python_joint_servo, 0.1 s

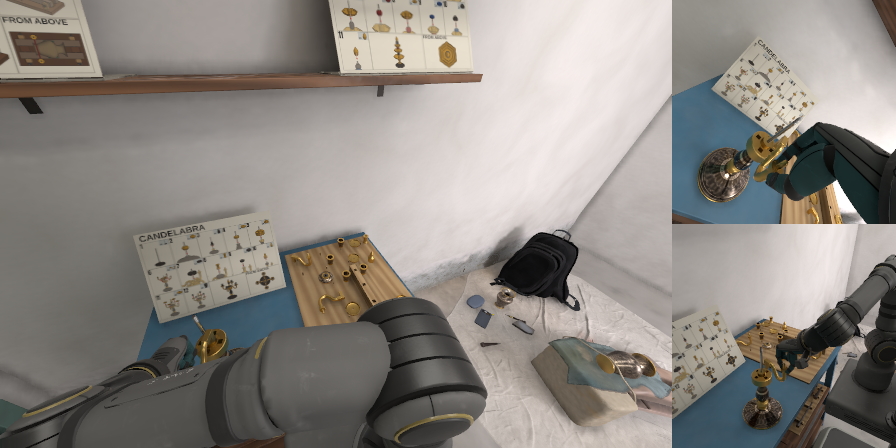R joints -28 2 48 106 -46 78 103, 275 316 260, 10 -3 -99, 96 -26 10, 6, tips 14 26 104, 13 52 105, 5 37 53. Torso joints 460. Base. Camera 21 129 708, 76 -29 -59, -36 -93 0
arm.servo_j([-0.489, 0.043, 0.830, 1.857, -0.800, 1.358, 1.800])
arm.gripper.move(0.006)
arm.move_thumb(0.014, 0.026, 0.104)
arm.move_index(0.013, 0.052, 0.105)
arm.move_middle(0.005, 0.037, 0.053)
torso.move(0.460)
base.move(0.000, 0.000, 0.000)

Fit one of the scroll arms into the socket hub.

arm.servo_j([-0.547, 0.155, 0.861, 1.822, -0.880, 1.415, 1.921])
arm.gripper.move(0.000)
arm.move_thumb(0.016, 0.049, 0.094)
arm.move_index(0.018, 0.028, 0.094)
